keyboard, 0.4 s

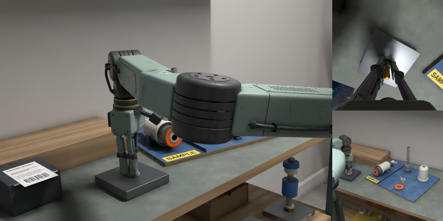R -98 374 888, 0 100 0, 34 0 94, 15. Camera 421, -1 26 97, 100 4 0

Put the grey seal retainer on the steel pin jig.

> z19
